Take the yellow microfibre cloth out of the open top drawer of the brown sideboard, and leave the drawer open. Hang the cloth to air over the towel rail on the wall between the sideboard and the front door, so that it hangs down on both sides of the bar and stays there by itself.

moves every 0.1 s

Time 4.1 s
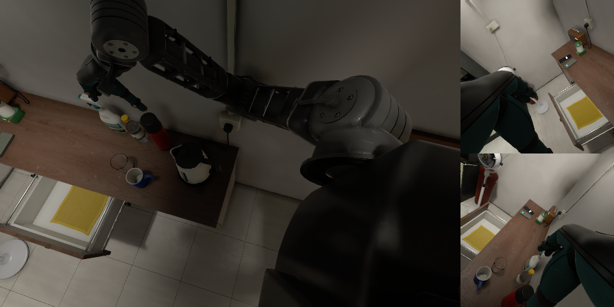C569 R433601322500600500404500527096t515488623i521606624m504606625r487607622e508624338 L376578242500600500596500472096t515512623i521394624m504394625r487393622e427579163 E426569

hold
B500500506
B500500520
B500500538
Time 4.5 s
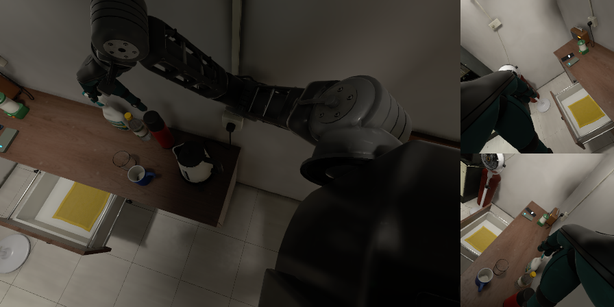C569 R433601322500600500404500527096t515488623i521606624m504606625r487607622e510624338 L376578242500600501596500472096t515512623i521394624m504394625r487393622e426579164 E426569

B500500554
B500500562
B500500563
B500500555
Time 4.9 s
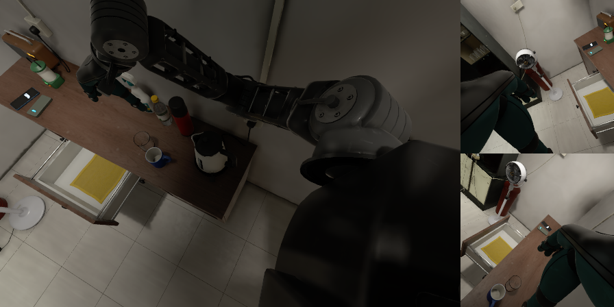C569 R433601322500600500404500527096t515488623i521606624m504606625r487607622e510624338 L376578242500600501596500472096t515512623i521394624m504394625r487393622e426579165 E426569

B500500541
B500500522
B501500507
B505499501
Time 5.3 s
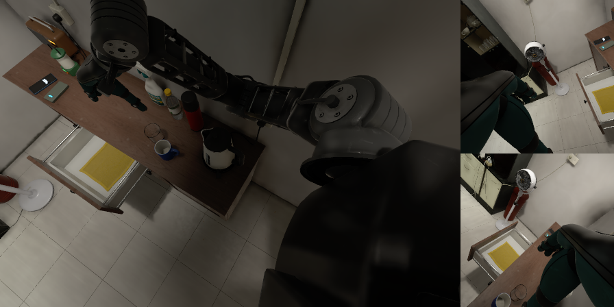C569 R433601322500600500404500527096t515488623i521606624m504606625r487607622e508624338 L376578242500600501596500472096t515512623i521394624m504394625r487393622e427579163 E426569

B510497504
B515496508
B519495511
B524493513
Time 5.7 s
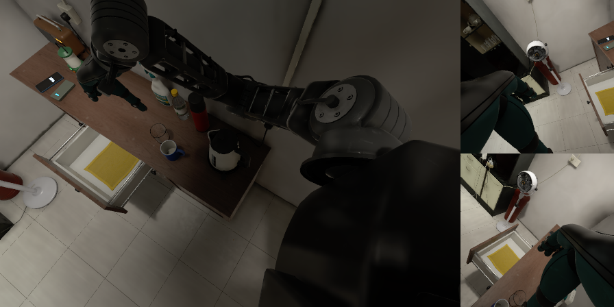C569 R433601322500600500404500527096t515488623i521606624m504606625r487607622e510624337 L376578242500600500596500472096t515512623i521394624m504394625r487393622e428579163 E426569

B529491516
B534490519
B538488521
B541486523
